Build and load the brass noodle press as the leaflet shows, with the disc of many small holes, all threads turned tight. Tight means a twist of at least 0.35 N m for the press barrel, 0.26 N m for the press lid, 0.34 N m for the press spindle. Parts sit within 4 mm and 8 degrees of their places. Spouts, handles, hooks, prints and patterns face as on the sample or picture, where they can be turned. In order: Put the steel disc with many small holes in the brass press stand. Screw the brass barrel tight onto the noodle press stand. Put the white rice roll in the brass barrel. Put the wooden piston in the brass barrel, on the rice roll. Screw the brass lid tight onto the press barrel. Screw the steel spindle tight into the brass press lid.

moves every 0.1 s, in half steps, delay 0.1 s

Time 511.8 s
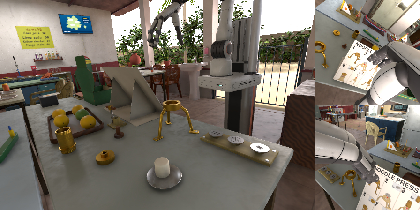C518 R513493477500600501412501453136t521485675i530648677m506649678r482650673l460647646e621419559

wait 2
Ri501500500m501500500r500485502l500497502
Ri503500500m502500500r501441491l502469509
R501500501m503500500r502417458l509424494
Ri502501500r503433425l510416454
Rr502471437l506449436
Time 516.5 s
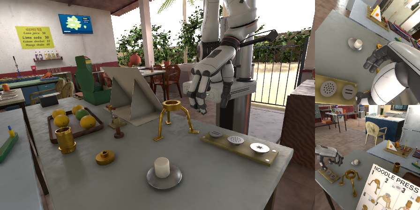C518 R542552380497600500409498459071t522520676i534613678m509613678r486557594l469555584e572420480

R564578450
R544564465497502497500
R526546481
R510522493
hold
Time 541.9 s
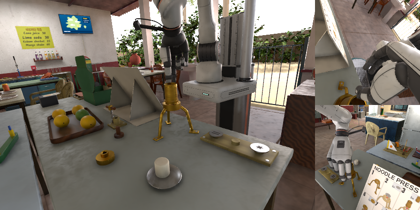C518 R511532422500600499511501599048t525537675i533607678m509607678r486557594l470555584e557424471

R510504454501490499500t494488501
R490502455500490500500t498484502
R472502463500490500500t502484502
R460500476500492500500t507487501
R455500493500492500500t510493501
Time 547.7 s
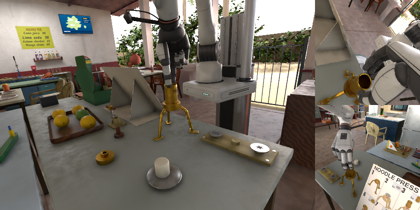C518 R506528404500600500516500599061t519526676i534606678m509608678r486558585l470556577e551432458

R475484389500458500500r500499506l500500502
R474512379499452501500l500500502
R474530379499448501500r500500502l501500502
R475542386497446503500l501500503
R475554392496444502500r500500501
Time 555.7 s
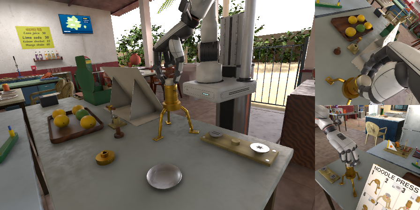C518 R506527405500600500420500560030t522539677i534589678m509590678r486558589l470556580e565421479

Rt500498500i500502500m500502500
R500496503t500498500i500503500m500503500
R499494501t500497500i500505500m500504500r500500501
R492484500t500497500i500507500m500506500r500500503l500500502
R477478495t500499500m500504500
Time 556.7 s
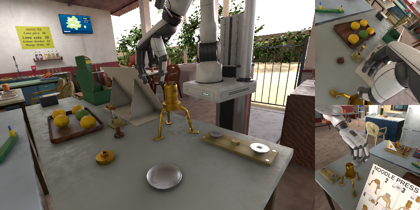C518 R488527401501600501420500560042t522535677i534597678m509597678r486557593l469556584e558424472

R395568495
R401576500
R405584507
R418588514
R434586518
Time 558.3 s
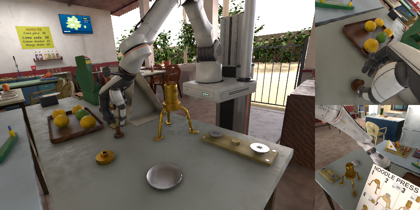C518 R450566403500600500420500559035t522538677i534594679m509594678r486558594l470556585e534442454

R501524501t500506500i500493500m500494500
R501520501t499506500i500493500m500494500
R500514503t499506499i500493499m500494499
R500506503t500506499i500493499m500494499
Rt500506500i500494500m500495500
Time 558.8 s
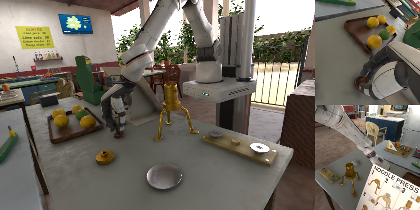C518 R450572403500600500420500559015t521548677i534583678m509585678r486558594l470556585e532445452

Rt500504500i500496500m500495500
Rt500499500i500495500m500501500
Rt500505498i499498499m500498498r500500499l500500499
Rt501511497i499497499m499496498r500500496l500500497
Rl501500496
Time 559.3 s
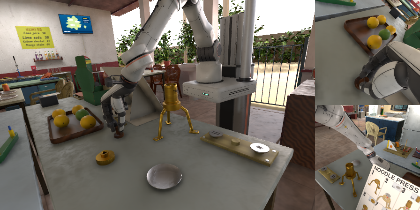C518 R450572403500600499420500559009t521550677i534578678m509582678r486558593l470556584e532445451

Ri499497498r500500496l501501496
Ri499495498m500495498r500500496l501501496
Rr500500496
Rr500501496l501501497
Rr500501496l500501497
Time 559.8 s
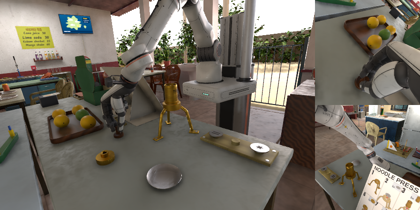C518 R450572403500600499420500559008t521551677i534579678m509582678r486558586l470557577e532445451

R501496501
R501482501r500501496l500501497
R500464500
R504436496
R513412493r499502498l500501499
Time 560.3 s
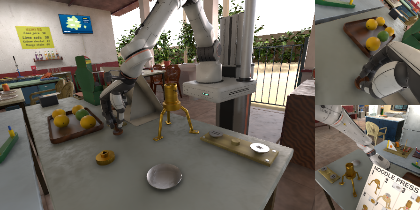C518 R451566402500600499420500559008t521551677i534579678m509582678r486559581l469559573e533443453

R531392488
R548382487501502499500t501510497i498495498m500494498
R566382491t501512496i498494498r500501499
R582392495m500493497
R595402501
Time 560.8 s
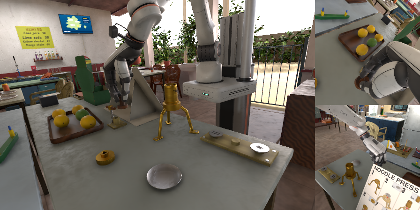C518 R462537399499600499420500560007t521552676i534579678m509582678r486561580l469560573e544433461

R601414504
R612424509
R618438515
R620460522
R613486526
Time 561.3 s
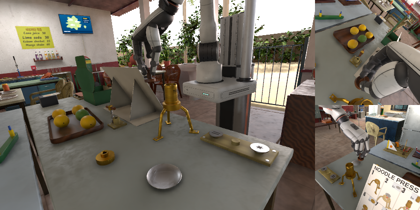C518 R492516401498600499420499560007t521552676i534579678m509582678r486561579l469560572e560423475

R581510524
R544526517
R519522509
Rt500508498i499496499m499495498
hold
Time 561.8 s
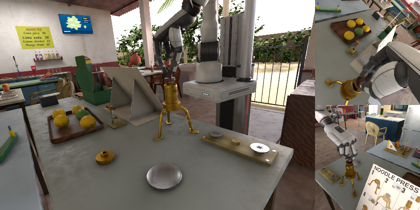C518 R507519405499600500420499560007t521552676i534579678m509582678r486561579l469560572e566420482

hold
R502508504501500499500
R502516504503500500500
R502516504
R500510503
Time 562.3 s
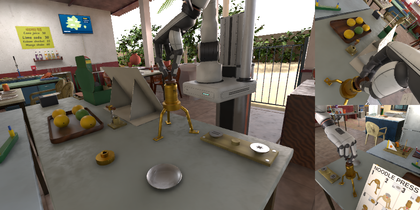C518 R507521405500600501420499560008t521551677i534579678m509582678r486561579l469560572e566420481

R500510503
R500514503
R500516503
R500516503
R500514503
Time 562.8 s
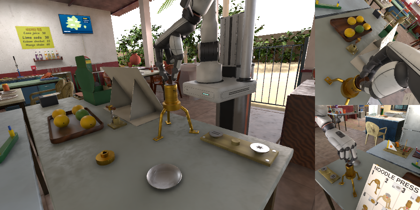C518 R507525405500600501420499560008t521551677i534579678m509582678r486561579l469560572e566421480

R500514503
R500508503
R500502503499500501500
hold
hold
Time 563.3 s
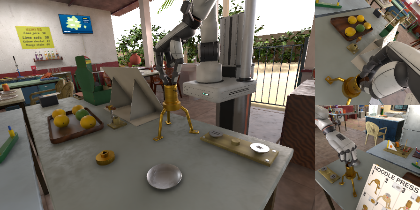C518 R507528405499600501420499560008t521551677i534579678m509582678r486561579l469560572e565421479

R500496503t500507498i499497499m500497499
Rt500502500i500499500m500499500
R500494503t500499500i500501500m500501500
Rt500499500i500501500
R499496501t500498500i500502500m500502500
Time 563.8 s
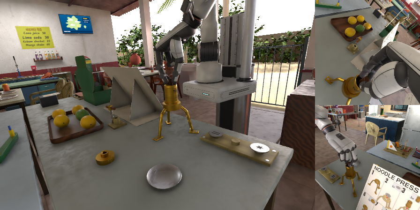C518 R507527405499600501420499560010t521550677i534580678m509583678r486561579l469560572e566421479

R499494501t500498500i500503500m500502500
R493484499t500495500i500508500m500506500r500499502l500499502
R483476492t500490500i500513500m500511500r500496505l500500504
R454490473t501486500i500516500m500514500r500497508l500498505
R425514451t501484500i500516500m500516500r500499505l501497508
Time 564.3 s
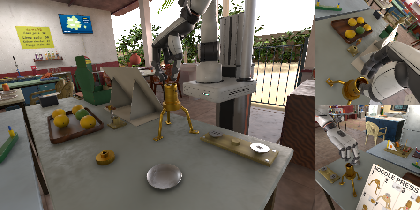C518 R504524403499600501420499560029t521541677i534591678m509593678r486558583l468559575e565421479

R410536441t500483500i500516500m500516500r500500503
R406548439t500483500i500516500m500517500r500500503l501498504
R408558441i500512500m500511500l501500502
R409562442r500500503l501500502
R410566441496500502500r500500503
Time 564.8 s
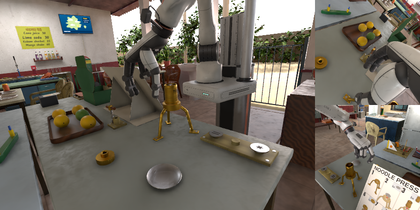C518 R480536387500600502420499560077t521518677i534615678m509616678r486557590l470556583e553431458

R412568442r500500503
R415570445r500500503
R419572446496498502500
R425574451
R435572458
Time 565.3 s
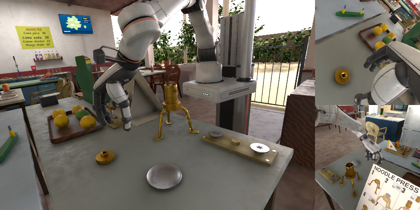C518 R457556370502600502420500560079t521516677i534616678m509617678r486557594l470556584e537454439

R455558472
R475542485
R490520493
R499506499
hold
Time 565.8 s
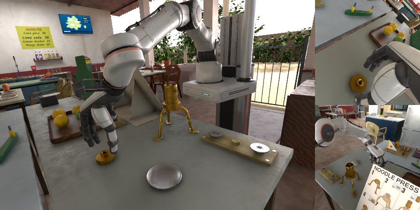C518 R448568364501600501420500560079t521516677i534616678m509617678r486557594l470556584e529471432

hold
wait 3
R501496501
hold
hold
hold
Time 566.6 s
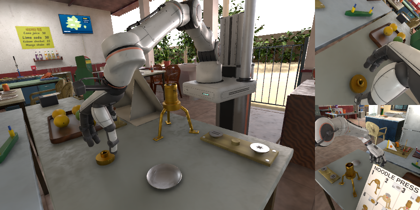C518 R448568364500600500420500560079t521516677i534616678m509617678r486557594l470556584e530470432

R500512503t500505500i500495500m500495500
R500528503
R500536503i500495500m500494500
R501532501t500504500i500494500m500494500
R501522501i500494500m500494500
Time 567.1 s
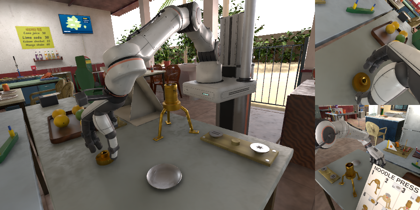C518 R448574364500600500420500560068t521521677i534611678m509611678r486557594l470556584e529473431

R501516501t500504500i500494500m500494500
R500508503t500504500i500494500m500494500
Rt500505500i500493500m500494500
Rt500505500i500493500m500499500
Rt500501499i500498499m500499499
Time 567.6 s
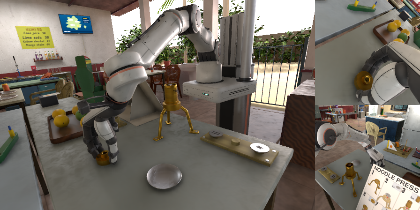C518 R448577364500600500420500560053t522527677i534601679m509602679r486557594l470556584e529475430

Rt500510498i499495498m500495498r500500498l500500499
Rt501520496i499491498m500490497r500500496l500500496
Rt502527494i499487497m500488496r500500496l501501496
Rr500500496l501501496
Ri498487497m500487496r500500496l501501497
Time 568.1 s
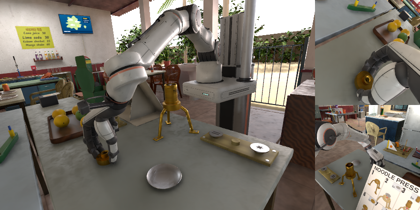C518 R448578364500600500420500560050t521529676i534599678m509600677r486557590l470556581e529475430

Rr500500496l501501497
Rr500501496l500501497
Rr500501496l500501497
hold
R500494503t503525495r499501496l500501497
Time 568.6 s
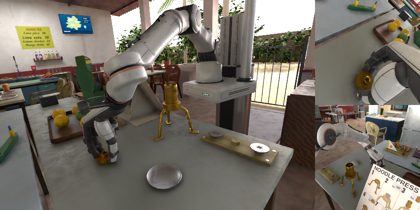C518 R448578364500600500420500560049t521529676i534599678m509600677r486558583l470558575e529475430

hold
hold
Rr500502499l500501499
hold
R503490503
R503476503500502500500r499502499
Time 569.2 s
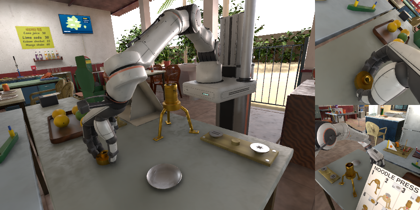C518 R448577364500600500420500560050t522529676i534599678m509600677r486560580l469560572e529475430

R513454510500506500500
R526434519500512500500
R542416531500518500500
R559406542500524500500
R569402549500528500500
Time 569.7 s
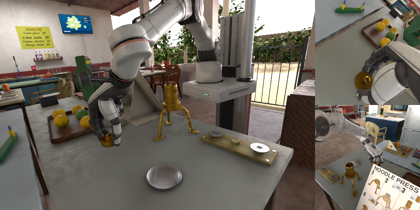C518 R455562369500600499427500568050t522529676i534599678m509600677r485561579l469560572e532465434

R575402554501530499500
R577408556503532497500
R580412556503534497500
R582416558503536497500
R585420561503536497500
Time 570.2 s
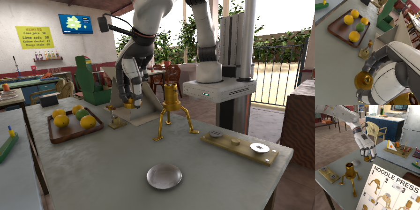C518 R475537383498600498450501587050t522529676i534599678m509600677r485561579l469560572e542445445

R588424561503534497500
R591430564504532496500
R594448566504528496500
R591476567503524497500
R571506553503520497500
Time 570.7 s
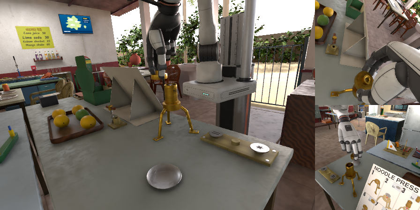C518 R499520400498600499477501597050t522529676i534599678m509600677r485561579l469560572e553431459

R541528530503514497500
R516532512503508497500
hold
hold
R500498503500500497500
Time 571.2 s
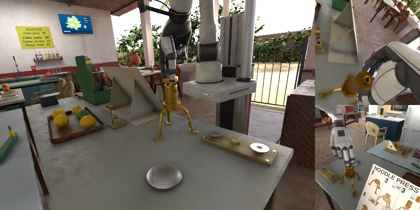C518 R507525405499600500486500599050t522529676i534599678m509600677r485561579l469560572e556428463

hold
R500498503
hold
R500498506
R500502508
R500508511
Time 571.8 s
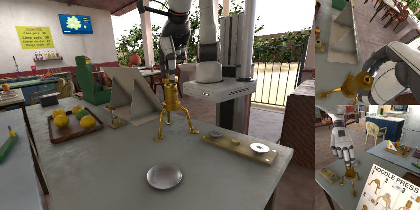C518 R507525405500600500486500599050t522529676i534599678m509600677r485561579l469560572e556428463

R500510508
R500508503
R501508501
R501508501500502500500
R500504503500516500500
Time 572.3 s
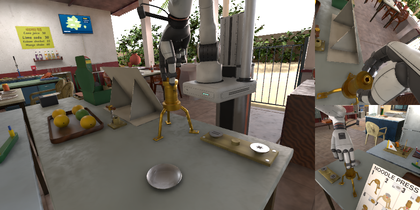C518 R507528406500600500486500599050t522529676i534599678m509600677r485561579l469560572e556428463

R500500503500532500500
R500500503500550500500
R502500504499566499500
R500500503499574499500
R500498503499568499500
